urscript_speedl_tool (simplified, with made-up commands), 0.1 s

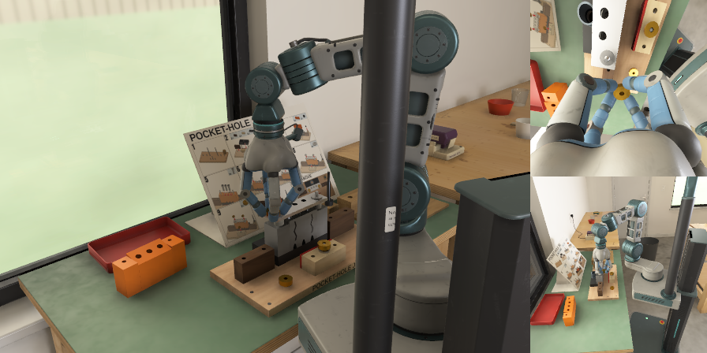R -4 451 943, 0 100 1, 12 1 -99, 24, tips 0 -16 156, 22 0 157, 0 27 157, -18 0 158. Base. Camera 609, -1 37 93, 100 4 0

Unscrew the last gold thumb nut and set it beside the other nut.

speedl(in_tool([-0.007, 0.188, 0.082, -0.05, -0.01, 2.23]), a=5)
rq_move(240)
set_thumb([0.000, 0.000, 0.000])
set_index([0.000, 0.000, 0.000])
set_middle([0.000, 0.000, 0.000])
set_ring([0.000, 0.000, 0.000])
set_base([0.000, 0.000, 0.00])
